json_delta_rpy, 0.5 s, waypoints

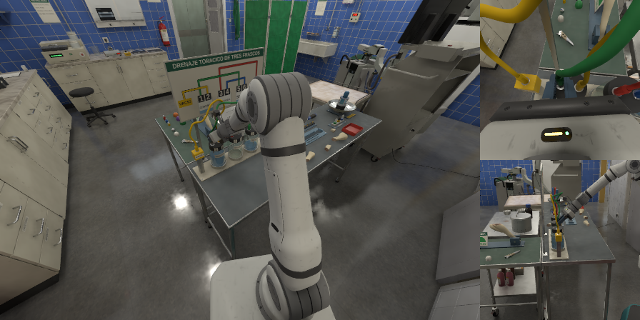R 698 192 206, 58 48 -66, 64 -77 -1, 14. Base. Camera 5 139 701, 72 -10 -69, -14 -99 0

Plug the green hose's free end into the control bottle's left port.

{"arm": {"position": {"x": -0.3, "y": 0.0, "z": -14.6}, "rotation": {"roll": -1.1, "pitch": 1.0, "yaw": 0.5}, "grip": 0.00}, "base": {"forward": 0.2, "left": 0.0, "turn_left": 0.0}}
